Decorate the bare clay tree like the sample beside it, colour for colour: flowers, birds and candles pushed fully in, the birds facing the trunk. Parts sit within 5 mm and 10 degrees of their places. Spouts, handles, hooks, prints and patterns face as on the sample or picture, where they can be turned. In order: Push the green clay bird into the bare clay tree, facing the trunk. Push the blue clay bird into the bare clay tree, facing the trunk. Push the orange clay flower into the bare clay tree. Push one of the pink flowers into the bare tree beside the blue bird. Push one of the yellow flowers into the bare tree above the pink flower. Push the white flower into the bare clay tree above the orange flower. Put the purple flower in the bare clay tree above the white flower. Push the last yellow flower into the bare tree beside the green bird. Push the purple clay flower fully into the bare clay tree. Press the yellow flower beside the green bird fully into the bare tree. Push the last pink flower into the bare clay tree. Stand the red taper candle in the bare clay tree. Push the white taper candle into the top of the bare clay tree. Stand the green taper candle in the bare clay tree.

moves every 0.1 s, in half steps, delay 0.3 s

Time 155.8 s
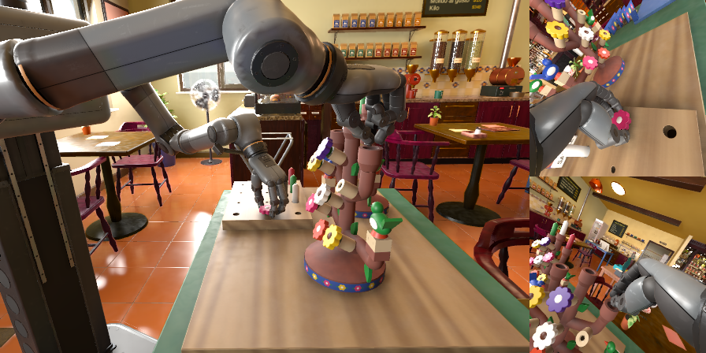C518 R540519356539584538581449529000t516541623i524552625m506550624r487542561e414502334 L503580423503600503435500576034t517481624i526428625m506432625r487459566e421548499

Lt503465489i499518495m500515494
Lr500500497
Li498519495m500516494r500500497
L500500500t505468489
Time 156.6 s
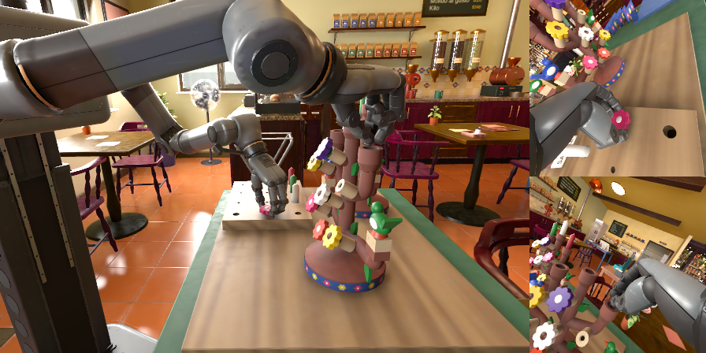C518 R540519356539584538581449529000t516541623i524552625m506550624r487542561e414502334 L503580423503600503435500576030t515478623i526429625m506433624r487459561e421548499

L497446494501500490500
L496438484502502482500
L497428468503502474500
L497424452503502468500m500510496r500499499
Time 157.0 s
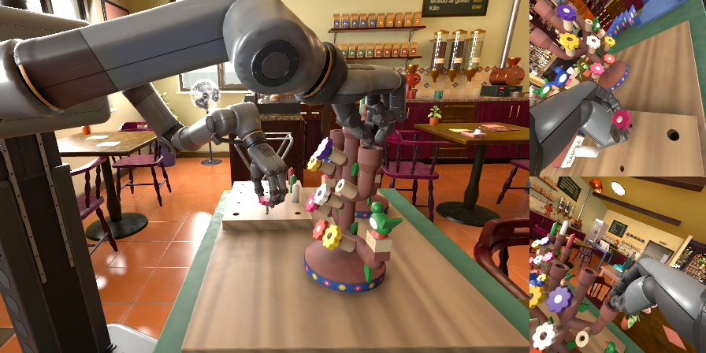C518 R540519356539584538581449529000t516541623i524552625m506550624r487542561e414502334 L503572423504600503435501576031t517478623i526429625m506433624r487459558e423548500

L499426438502502466500
L500434428505502467500
L502444421505504467500
L506450419502504466500
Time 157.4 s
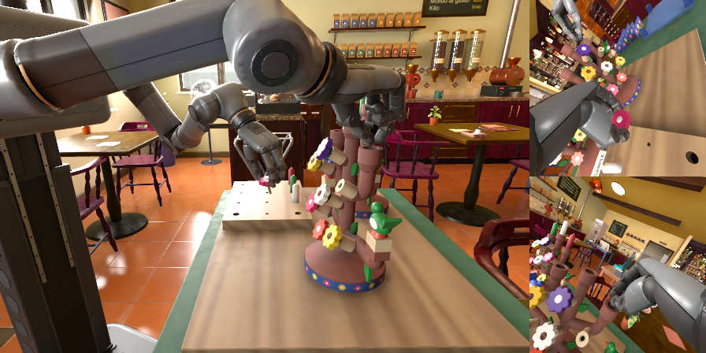C518 R540519357539584538581449529000t516541623i524552625m506550624r487542561e414502334 L503556415526597505438513577031t517478623i526429625m506433624r487458556e426547498

L507456415502502466500
L507460413502502466500
L509464411502504466500t502475493i499515496m500511496
L513470410504504465500t503472491i499516495m500512495
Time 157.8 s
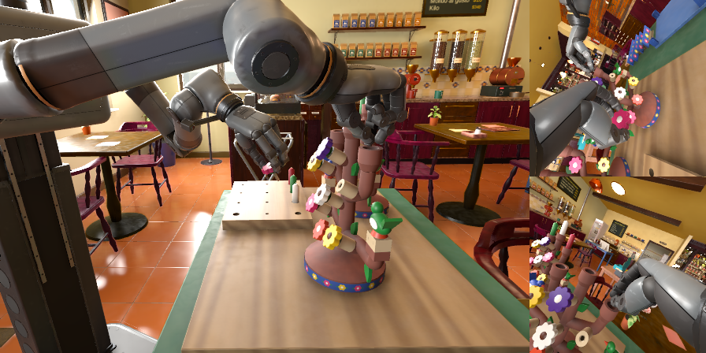C518 R540519356539584538581449529000t516541623i524552625m506550624r487542561e414502334 L505543397550587507445525579031t517478623i526429625m506433624r486457556e433547487

L517476410504504465500t503469490i499518495m500514495
L521482409503504468500t504467489i498519495m500515494
L529492416503504470500
L537500430503504470500
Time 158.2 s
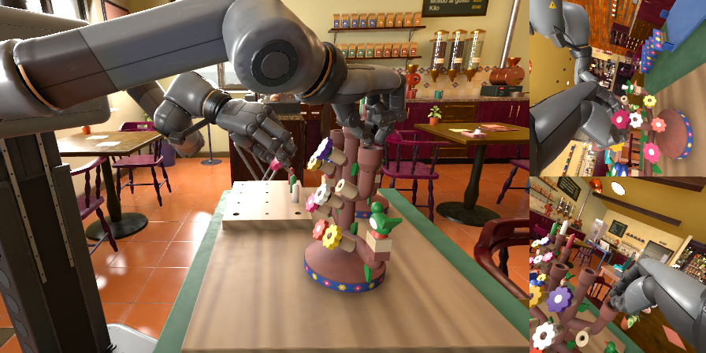C518 R540519356539584538581449529000t516541623i524552625m506550624r487542561e414502334 L509535377571570509454536582030t517478623i526429625m506433624r486457556e440544474

L538508456501502476500e520480476
L532512479501502486500
L520510496499502494500t504470490i499517495m500513495
L508504501t504473492i499515496m500511496
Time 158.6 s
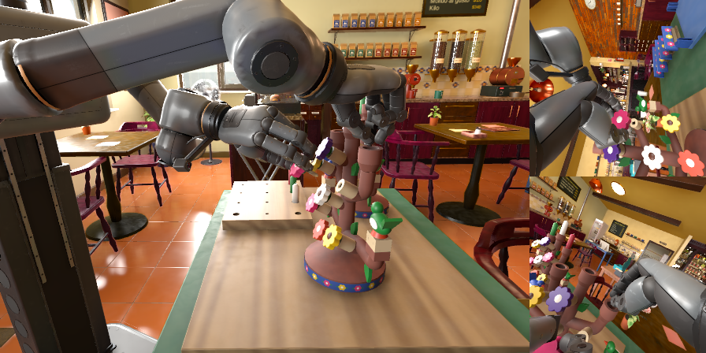C518 R540519356539584538581449529000t516541623i524552625m506550624r487542561e414502334 L515533362584554509464542583030t516478623i526430625m506434624r486457556e445540461

Lt504477493i499513496m500510496
Lt504477494
hold
hold
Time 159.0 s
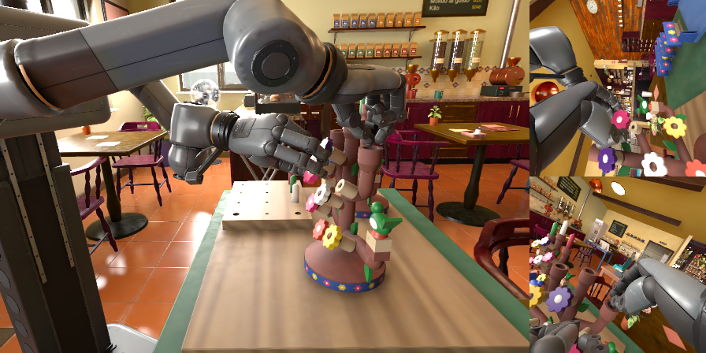C518 R540519357539584538581449529000t516541623i524552625m506550624r487542561e414502334 L520534359587548509468544584030t516478623i526429625m506433624r486457556e447538460

R500500502 L508504501498502500500
L514506503494502501500
R500500502 L516508502
R500502502 L514508501
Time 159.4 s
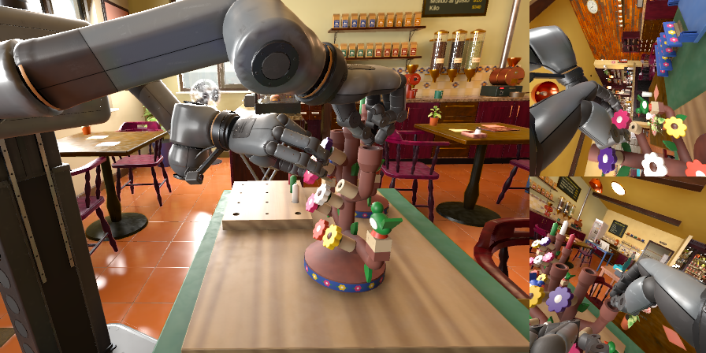C518 R540519356539584538581449529000t516541623i524552625m506550624r487542561e414502334 L520534359587548508468544584031t517479623i526429625m506434624r486457556e447538460

R500514500500498502500 L512506499
R502526500 L510506499
R502530502498500502500 L512510499
R502538502498500504500i500495499m500497499 L518512498
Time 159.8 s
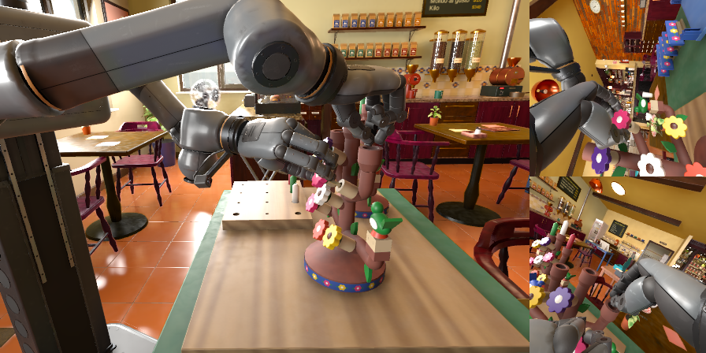C518 R540520357539584538581449529000t516541623i524552625m506550624r487542561e414502334 L524536359587548506468546583031t517479623i526429625m506434624r486457556e447538460

R504540500m500496499 L524514497t502474493i499514497
Rt501505499i499494499m500493499 L526516497t503471491i499515496m500511496
R504538496501500508500r500499501 L526516495t504467489i499517495m500513495
L524516495500500502500t505466489
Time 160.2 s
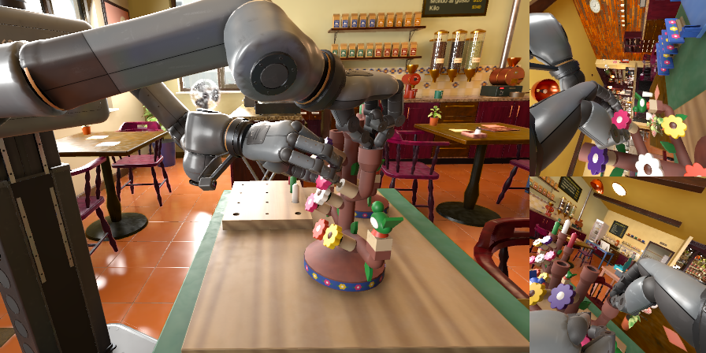C518 R540521357540584538581449529000t516541623i524552625m506553624r487542561e415502336 L525537360588548507468546583031t517479623i526430624m506434624r486457556e448537460

R503540494
R503538494r500500501
R503522492501500506500 L503504492
R501506488500502504500 L499500492
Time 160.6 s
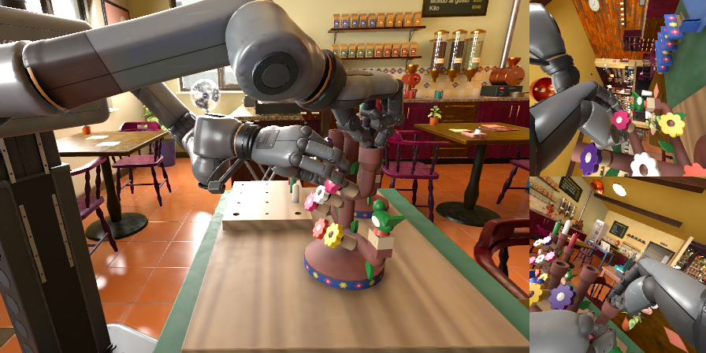C518 R540521358539584538580449530000t515541623i524550625m506553626r487541562e415502336 L529539361587548507468546583030t516479623i526430624m506434624r486457556e448537459

R499498488502502502500 L499500492498502500500
R497492490t502503499i500500499m500497497r500500501 L497498494
R498492496500500500500t502508498i500497499m500495497
R500494502t502504499i500500499m500500499r500500501 L498498496
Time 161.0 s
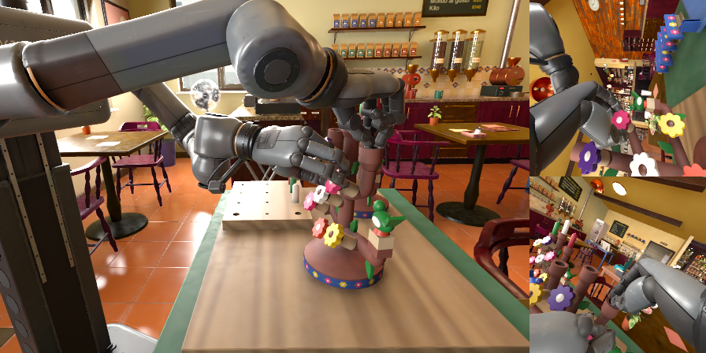C518 R540520358539584538581449529000t515541623i524550625m506551626r487541563e415502335 L529539360587549507467546583030t515479623i526430624m506434624r486457556e448537459

R500498502t502507498i500499499m500498499
Rt502505498i500499499m500499499
Rt502506498m500498499 Lt507466488
Rt502508498i500498499m500497499
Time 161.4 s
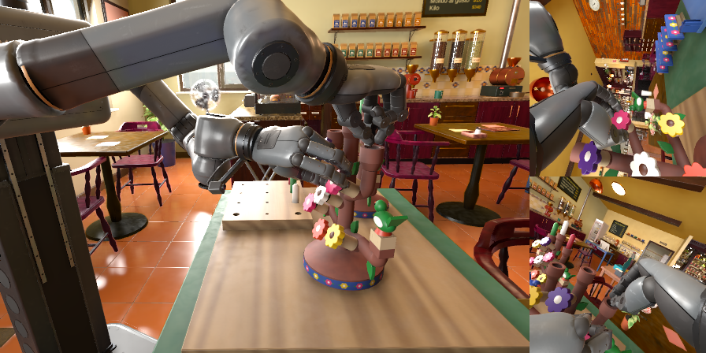C518 R540519357539584538581449529000t516540623i524549625m506550624r487541564e414502334 L529539360587549507468546583030t515479623i526430624m506434624r486457556e448537460

R498500498t502511497i500497498m500496498r500500499
Rt502505499i500500499m500499499r500500497
Rt502502500i500501500m500501500
R500500496t501501499i500502500r500499500
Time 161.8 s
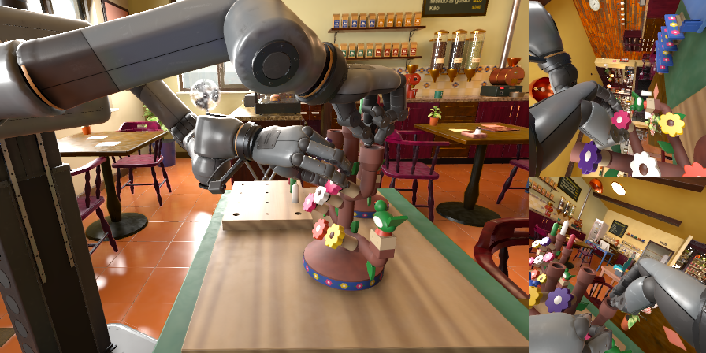C518 R540519357539584538581449529000t516540623i524549624m506550624r487541564e414502334 L529539360587549507468546583030t516479623i526430624m506434624r486457556e448537460

Rt501501499i500502500r500500502
Ri500502500r500500503
Rt501503499i500502500m500499499
Rt501504499i500501500m500498499r500500499
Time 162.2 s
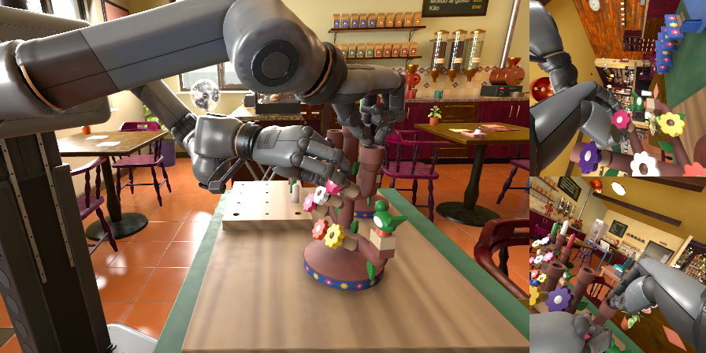C518 R540519357539584538581449529000t516539624i524549624m506551625r487540562e414502334 L529539360587549507468546583030t517478623i526430624m506434624r486457556e448537460

R500494500 L498498496t503481496i499510498m500507498
R500480498r500500498e499486492 L498500500500500500500t500498500i500501500m500501500
R498468498i500502500 L500500500t500501500i500499500m500499500
R498466498i500502500r500501499 L500500500t500501500i500499500m500498500
R500474500i500502500 Lt500501500i500498500m500498500
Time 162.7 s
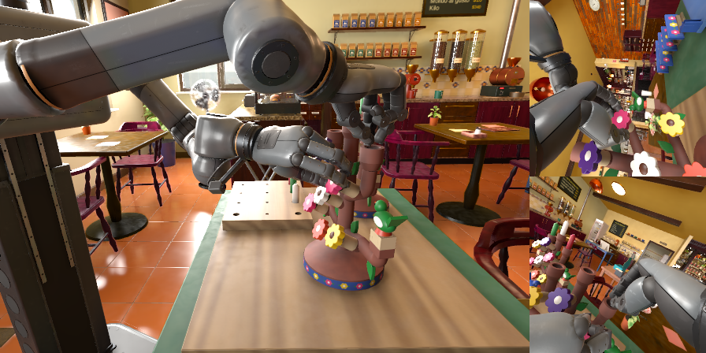C518 R540519357539584538581449529000t515539623i524549624m506550624r487541563e414502334 L529539360587549507468546583030t517479623i526430625m506434624r486457556e448537460

R502486502i500502500 L496500500t500501500i500497500m500497500
R500496500i500502500 L492496501t500504500i501494500m500493500r500501503
Ri500502500 L486492499t500503500r500502506
Ri500502500 L486492499t500501500i500498500m500495500r500502508
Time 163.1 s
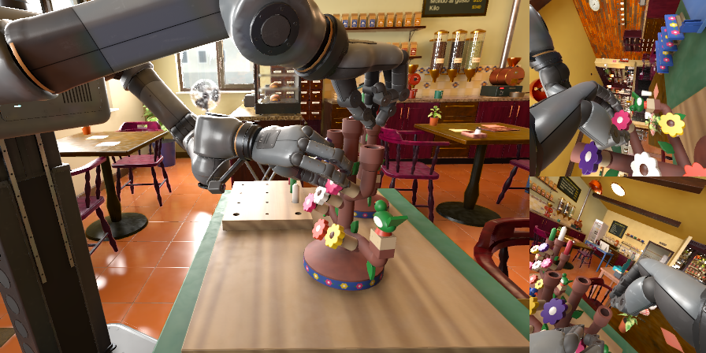C518 R540512356539584538581449529000t515539623i524549624m506550624r487541562e414499333 L529539360587549507468546583035t517482624i526428625m506432624r486457556e448537460

Rt501503499 Li500501500
Lr500500505
Ri500503500 Lt500499500r500500503
Ri500503500
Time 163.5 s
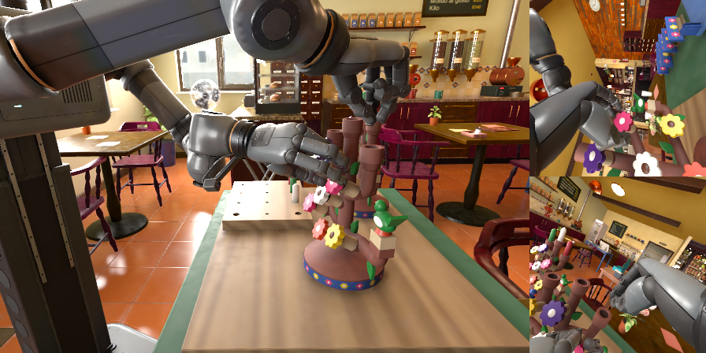C518 R540511356539584538581449529000t515539623i524549624m506550624r487541562e414499333 L527538360587549507468546583044t517484624i526423625m506426624r487459560e448538460

Ri500503500
R498500500i500503500 L498498500t500497500i500502500m500502500
R485500494500502500500t500496500i500505500m500507501r500499501 L488492501t500495500i500503500
R466502485t500481501i502522503m500519502r500499503 L474486505498500502500t500498500i500502500m500501500
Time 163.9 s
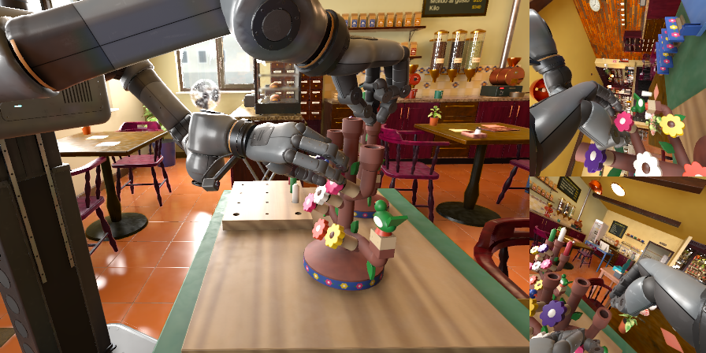C518 R540511356539584538581449529000t515539623i524549624m506550624r487541562e414499333 L527538360587549507468546583042t517483624i526424625m506424624r487460566e448538460

R439504476500504500500t500471501i503532501m500528501r500499505 L462478520491498511500
R416504469500506500500t501472500i503530501m500529500 L454472543484496520500e482518536
R402506466500506500500i502516498m500519499 L461478568480496524500
R398508467500506500500t501493499i501509498 L473490589477496527500
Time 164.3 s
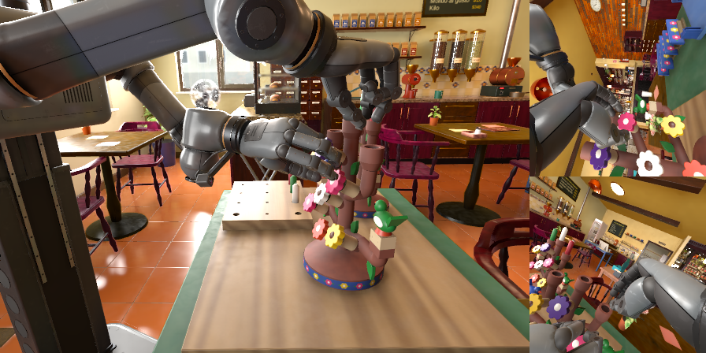C518 R535512354540584537581449528014t515530624i525560626m506561625r487541563e411501329 L523536361586550506467547582037t517480624i526426625m506426624r487460566e447539461

R398512469500508502500 L487500602477494527500
R400514466502508502500i500503500 L497504603477494529500
R402518464502506500500 L503508602477494529500
R401520462500506500500t500501500i500499500 L503510602477494529500e462506578
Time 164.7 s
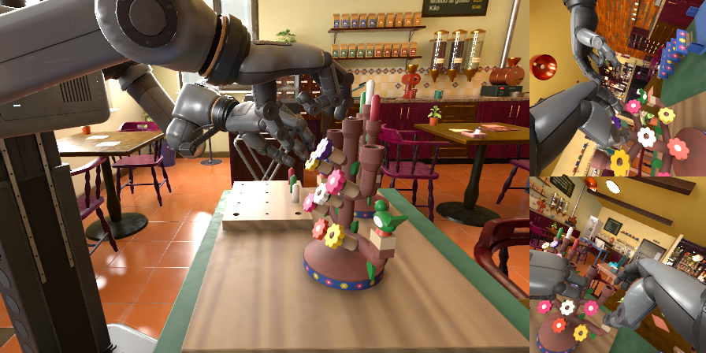C518 R514514346542584535583449524060t516508623i527584625m506584625r487540567e391510314 L515533376575566498455552573038t517481624i526426625m506426624r487460566e441544472

R399522462500506500500 L505512602477494529500
R402524464500506502500 L509514602475496529500
R406526466500506502500 L511516599477496527500
R414528469500506500500 L511518599477494527500
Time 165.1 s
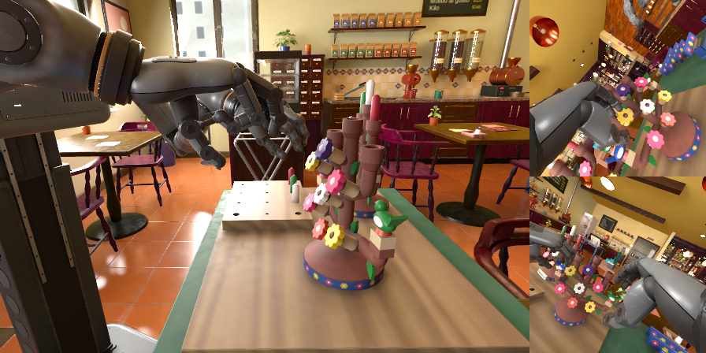C518 R492518338544584532584449518060t516508623i527585625m506585625r487540567e368514306 L514535399559579488441553561038t517481624i526426625m506426624r487460566e432547489

R433524475500506500500 L513520599477494529500
R456516481e448482501 L513522599477496529500
R479510488e474484499 L515526599477496529500
R493506495 L516528599477496529500
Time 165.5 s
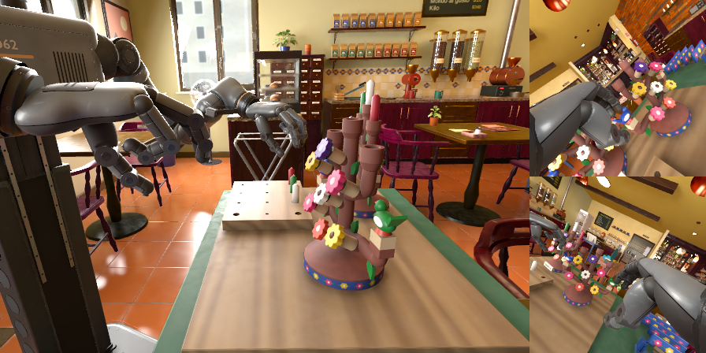C518 R472524331546584530585449514060t517509623i527585625m506585625r487540567e344512304 L515539420542586473428550548038t517481624i526426625m506426624r487460566e423545505

L518528597477496529500
R500500498 L516530597477496529500
L514532597477494531500
L514532595477494531500
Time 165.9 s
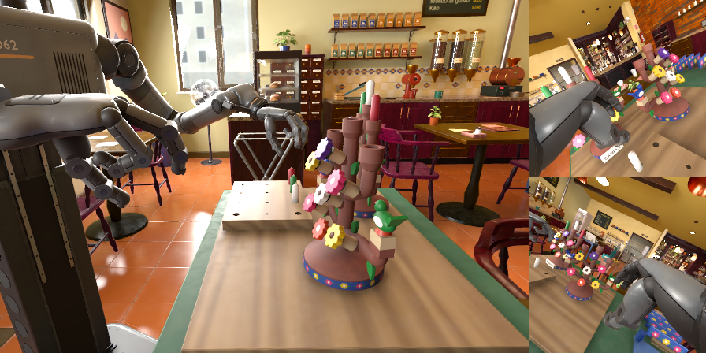C518 R468526329546584530585449514060t517509623i527585625m506585625r487540567e337509304 L518545442525587458417541538038t517481624i526426625m506426624r487460566e415539519

L516536595477496529500e494480517
L518540595477496529500e500494504
L518544591475496529500
L517546587475496529500
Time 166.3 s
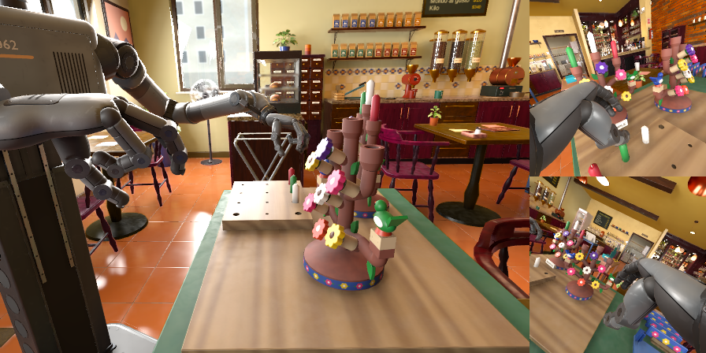C518 R468525329546584530585449514060t517509623i527585625m506585625r487540567e337509304 L520551463508582443408528528038t517481624i526426625m506426624r487460566e411530529

L512552571479496526500
L509558551480496524500
L505552524484498520500
L498542498490498515500
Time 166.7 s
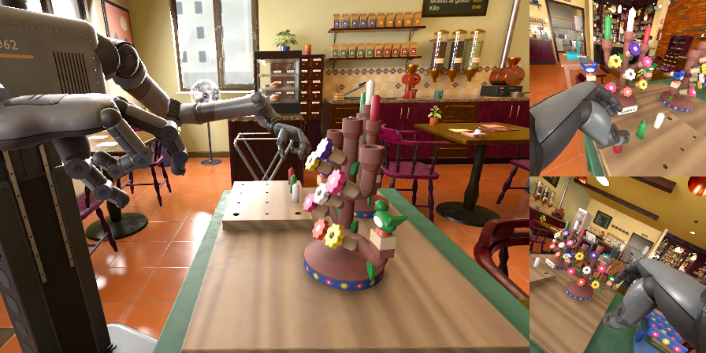C518 R468526329546584530585449513060t517509623i527585625m506585625r487540567e337509304 L523560482494569428403513521038t517481624i526426625m506426624r487460566e413530528

L497524490495498509500
L497510494
hold
hold
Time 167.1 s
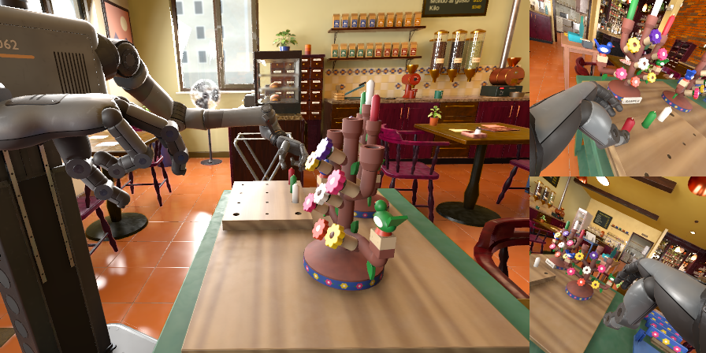C518 R468526329546584530585449514060t517509623i527585625m506585625r487540567e337509304 L524570486486559421402502518038t517481624i526426625m506426624r487460566e417532524

hold
hold
L499504490t500498500i500503500m500502500
L498510482500500498500t500495500i499506500m500504500
L498512480m500504500
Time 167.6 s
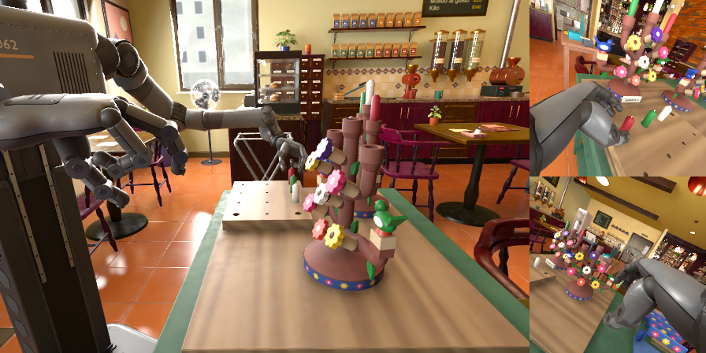C518 R468526329546584530585449514060t517509623i527585625m506585625r487540567e337509304 L524571485486559421402501518038t517481624i526426625m506426624r487460566e417533524

L498512482t500495500i499506500m500504500
L498512484t500496500i499506500m500504500
L497510486t500496500i499506500m500504500
L497504490t500496500i499506500m500504500
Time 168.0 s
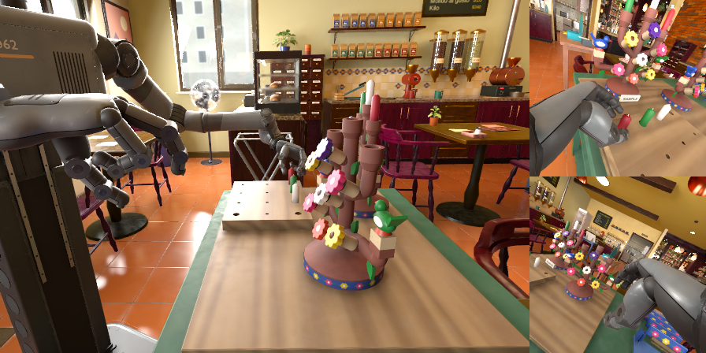C518 R468526329546584530585449514060t517509623i527585625m506585625r487540567e337509304 L523573483487559421402502518031t517477624i526431625m506429624r487460566e417534523

Lt500496500i499506500m500504501
Lt500495500i499506500m500504501
Lt500498500m500505500
Lt500500499i500501499m500506499
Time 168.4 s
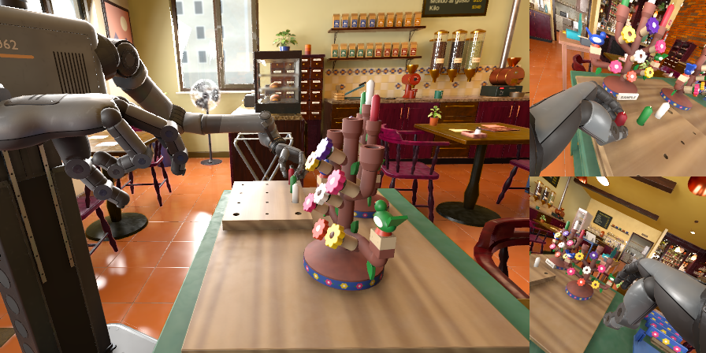C518 R468526329546584530585449514060t517509623i527585625m506585625r487540567e337509304 L523575479487559420402502518019t517472624i525439625m506434624r487460566e417535522

Lt500500499m500506499
Lm500505500
Lt501491498i500506499m500502499
Lt502478494i499512497m500507496r500500498
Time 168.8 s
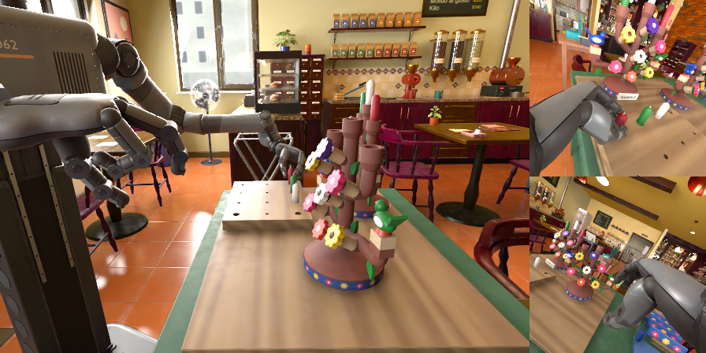C518 R468526329546584530585449514060t517509623i527585625m506585625r487540567e337509304 L523575479487559420402502518015t517472624i525441626m506439625r487460566e416535522

Lt504467488i499517494m500512493r500500497
Lt504466486i499518492m500514492
Li498519492m500515492r500500497
Lr500500497
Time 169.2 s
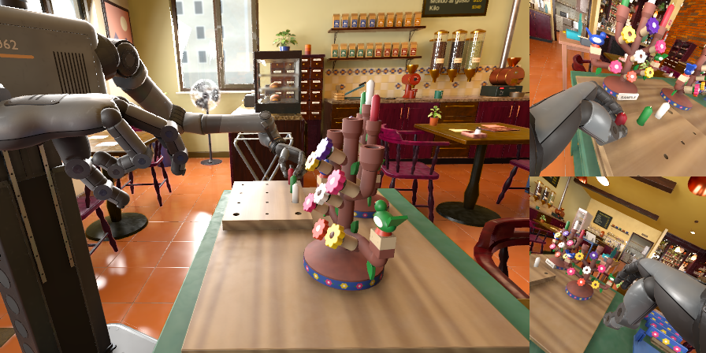C518 R468526329546584530585449514060t517509623i527585625m506585625r487540567e337509304 L523575480487559421402502518012t516470623i524442625m506441624r487460566e416535522

L500488500
L500474500r500500497
L500462500
L500454498
L501442486500494500500r500499498
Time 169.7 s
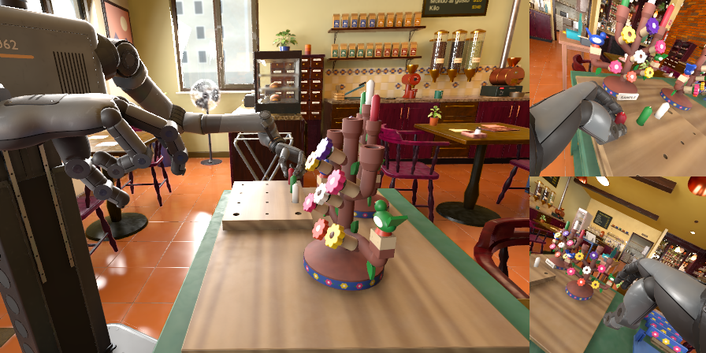C518 R468526329546584530585449514060t517509623i527585625m506585625r487540567e337509304 L523575480487559421402502518011t516469623i524442625m506441624r487460562e416535522

L501436472500486500500
L503428455500480500500e481478526
L506420441500476500500r500499498
L507420431500476500500
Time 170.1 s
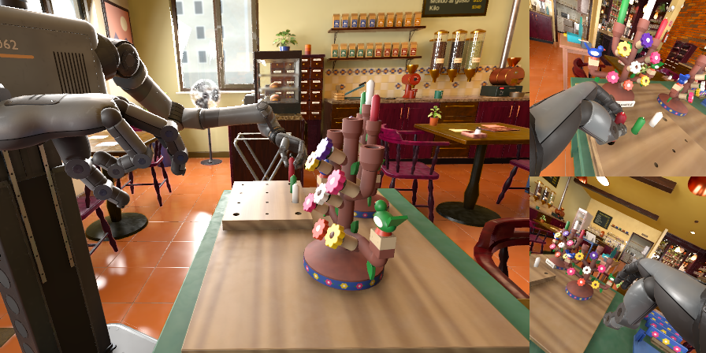C518 R468526329546584530585449514060t517509623i527585625m506585625r487540567e337509304 L523564478488559420401502516011t516469623i524442625m506441624r487459559e415532525

L506424425498476500500
R500500500 L508426423498476500500
L510428421498476500500
L510432421498476500500
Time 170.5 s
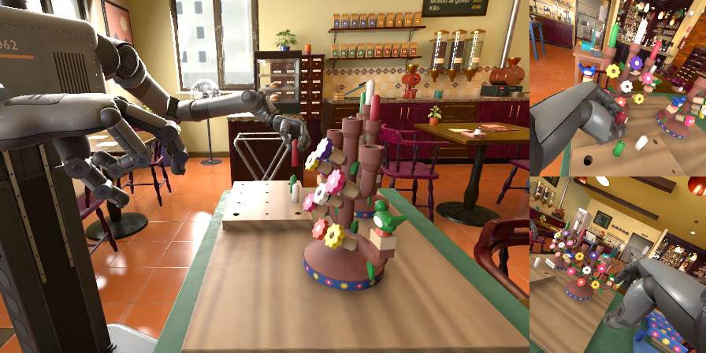C518 R468525329546584530585449514060t517509623i527585625m506585625r487540567e337509304 L524549468500560420400502501011t516469623i524442625m506441624r487458557e412527530

L511434418498476500500
L511436416498476500500
L511436416500476500500
L511440414500476500500
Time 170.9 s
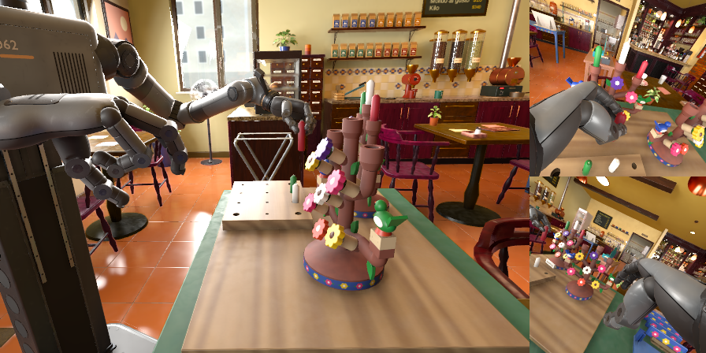C518 R468525329546584530585449514060t517509623i527585625m506585625r487540567e337509304 L527534451514560421401502484011t516469623i524442625m506441624r486458556e419532524

L511444410500476500500
L510448408500476500500
L512450408500476500500
L512454406500476500500
